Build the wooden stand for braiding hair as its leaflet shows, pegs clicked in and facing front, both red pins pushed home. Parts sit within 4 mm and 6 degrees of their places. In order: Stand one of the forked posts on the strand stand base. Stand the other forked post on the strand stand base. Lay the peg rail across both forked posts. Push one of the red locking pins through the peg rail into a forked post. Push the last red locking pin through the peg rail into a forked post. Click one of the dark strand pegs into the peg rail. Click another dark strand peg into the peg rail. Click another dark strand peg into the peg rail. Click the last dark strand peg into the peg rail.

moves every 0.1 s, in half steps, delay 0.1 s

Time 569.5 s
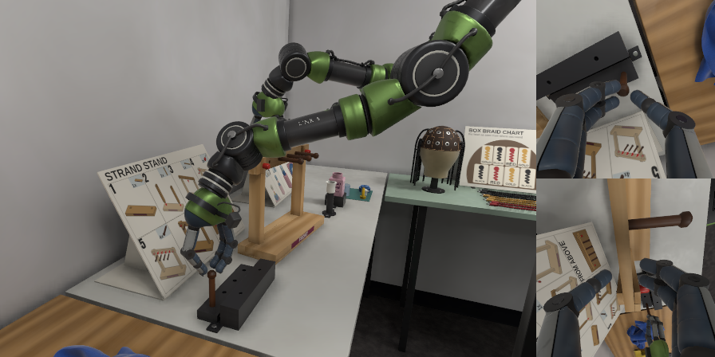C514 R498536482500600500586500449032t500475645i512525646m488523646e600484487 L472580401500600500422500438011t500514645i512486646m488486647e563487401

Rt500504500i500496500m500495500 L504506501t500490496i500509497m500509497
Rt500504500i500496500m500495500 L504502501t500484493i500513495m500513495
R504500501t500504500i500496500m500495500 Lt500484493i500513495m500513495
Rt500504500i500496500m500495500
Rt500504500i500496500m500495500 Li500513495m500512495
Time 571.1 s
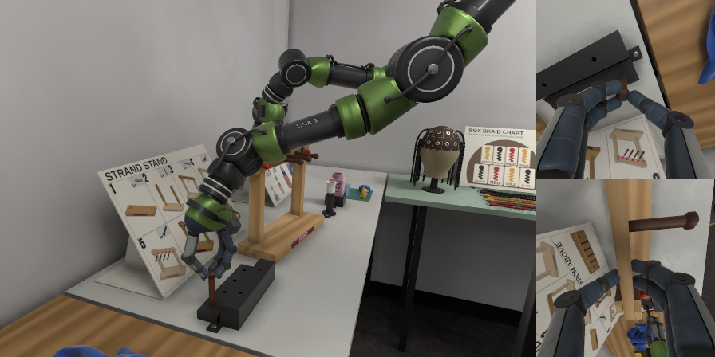C514 R499539482500600500586500449010t500486644i512513646m488513646e600484487 L472581401500600500422500438006t500511644i512487646m488488646e563486401

Rm500480491 L505450504499498502500
L508442509498500506500
L518442526496500513500
L531448551493502525500
L553460577492504541500
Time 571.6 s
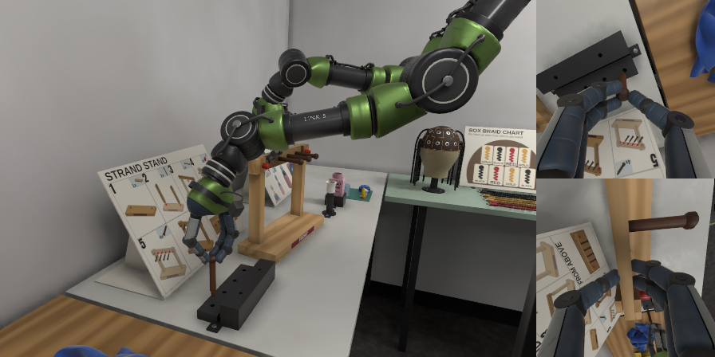C514 R499539482500600499586500449010t500486644i512513646m488513646e600484487 L473572402497600499422497437006t500511644i512487646m488488646e570491401

L576474605492506556500
L599482620494512567500
L614482626498516574500
L623480622501524575500
L629476618505530576500
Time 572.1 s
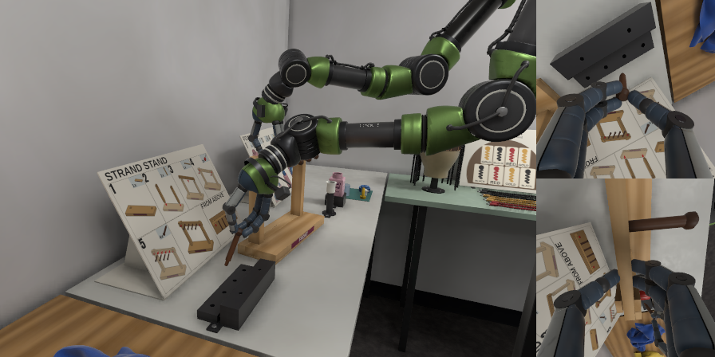C514 R499539482500600499586500449010t500486644i512513646m488513646e600484487 L487566422460591495427464442006t500511644i512487646m488489646e600502401

R502500501 L632470612510536576500
L632464606514542575500
L625460600516548575500
L617454594519552574500
Rt500521490m500479490 L599448591519552572500
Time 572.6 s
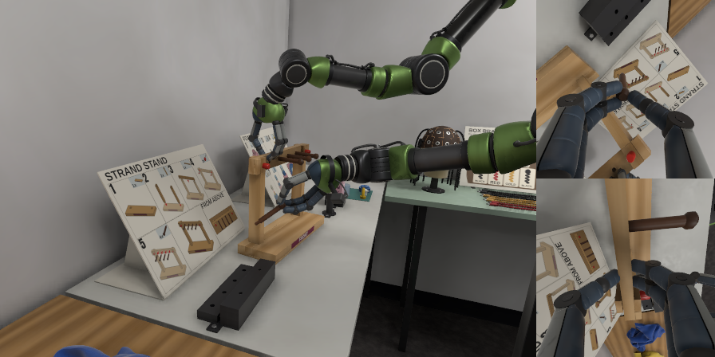C514 R499539482500600499586500449010t500486644i512513646m488513646e599484487 L512559445420558513443431455006t500511644i512488646m488489646e622504389

L577440586520552568500
L548440580520546562500
L522448569517536551500
L504460553512526537500
L492474535506516523500
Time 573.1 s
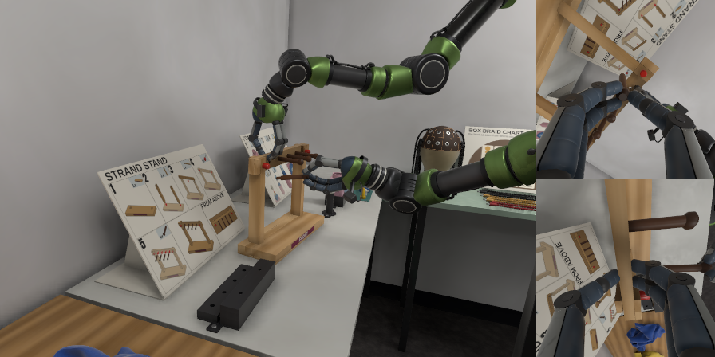C514 R499539482500600499586500449010t500486644i512513646m488513646e599484487 L525545463413511548467415460006t500511644i512488646m488489646e621504389

L490486520503508511500
hold
hold
hold
hold
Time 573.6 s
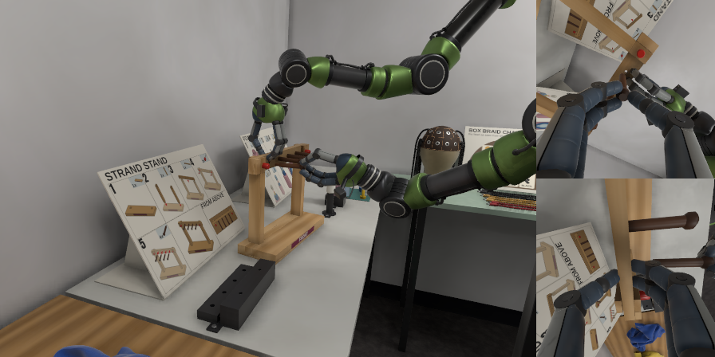C514 R499539482500600499586500449010t500486644i512513646m488513646e599484487 L524543467415504552471413459006t500511644i512488646m488489646e620504391

L495500505505498505500i500513495
L487500509507496510500
L484500512506496510500
L487500511504496507500
L492500506
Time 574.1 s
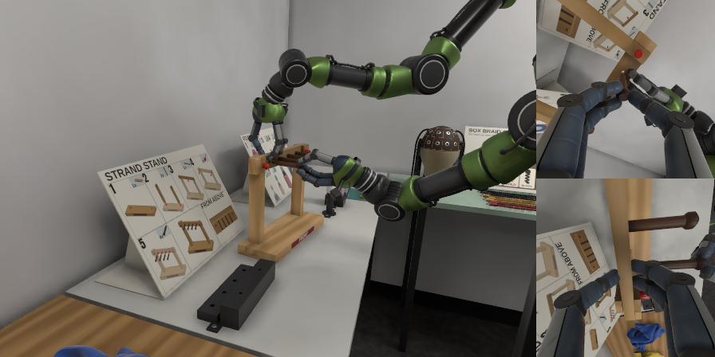C514 R499539482500600499586500449010t500486644i512513646m488513646e599484487 L521543468414498550477413456006t500511644i512488646m488489646e615504396

L497498503
hold
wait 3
L502500501
L499500502
L497500503
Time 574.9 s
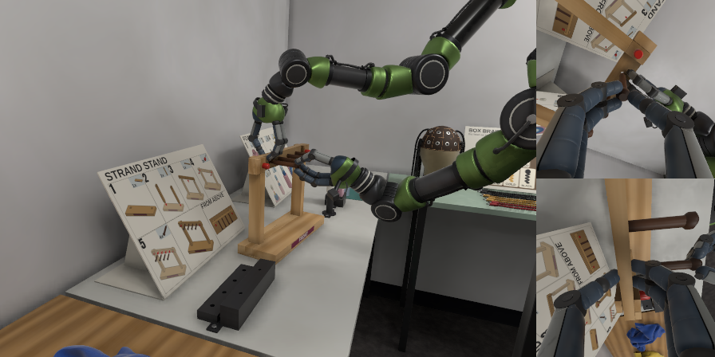C514 R499539482500600499586500449010t500486644i512513646m488513646e599484487 L521543469413497550477413455006t500511644i512488646m488489646e615504397

L495500505
L492498506
L490498507
hold
hold
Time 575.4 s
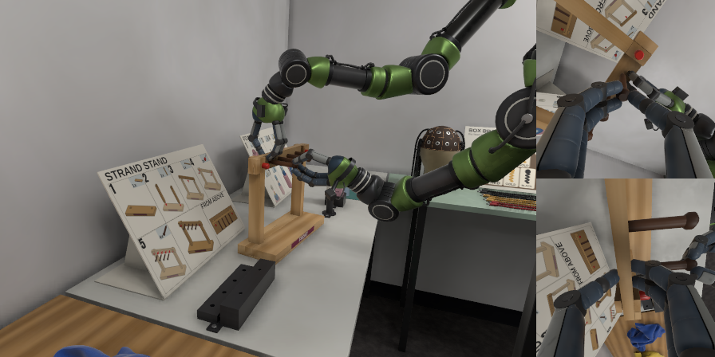C514 R498539482500600500586500449010t500485644i512512646m488512646e599484487 L519543470413497550477413455006t500511644i512488646m488489646e613504399

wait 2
R507500498 L494498507
R509500496 L489498509
R512500495 L484496512
R512500493 L482496512
R515500492 L484496512t500486494i500514494m500511496
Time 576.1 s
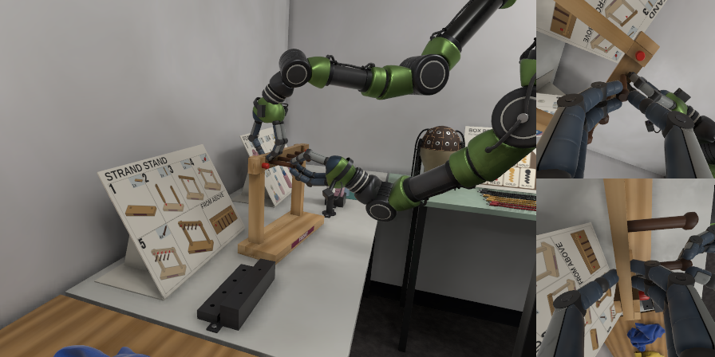C514 R499538482499600500586500449010t500484645i512511645m488511646e600484487 L517543471413497550477413456006t500511644i512488646m488489646e612504400

R515502492i500486493m500482491 L485496510
R515500492
R512502493 L492496506
R507502496i500488495m500484492 L497494503
R502502499 L502494501
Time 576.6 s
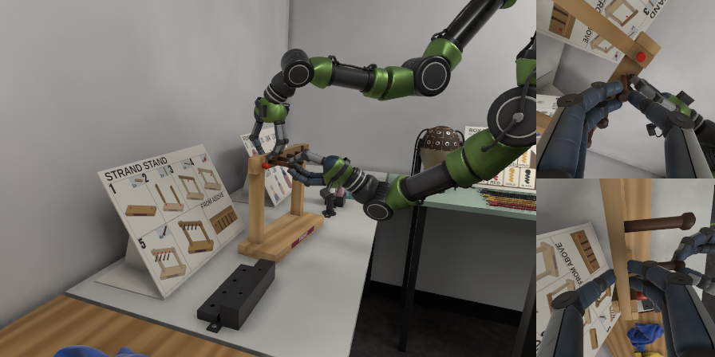C514 R500538482499600500586501449010t500482645i512509644m488509645e601485487 L517543471413497550477413456006t500511644i512488646m488489645e611504401

R500502500 L504496499
R499502502 L507498498
L505498497
L505498497
Ri500486493m500481491
